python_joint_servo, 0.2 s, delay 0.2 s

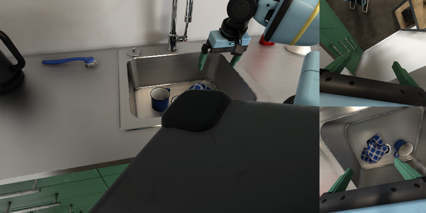R joints 110 116 -81 118 86 -86 48, 276 -610 267, 16 -14 -98, 71 71 2, 110. L joints 4 129 36 106 128 -90 35, 417 345 441, 0 0 -100, 0 100 0, 110. Torso joints 437. Camera 142 -66 609, 39 -56 -73, -82 -57 0
right.servo_j([1.915, 2.023, -1.412, 2.061, 1.498, -1.495, 0.830])
right.gripper.move(0.110)
left.servo_j([0.063, 2.244, 0.632, 1.856, 2.227, -1.564, 0.610])
left.gripper.move(0.110)
torso.move(0.437)

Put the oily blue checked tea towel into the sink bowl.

finish()
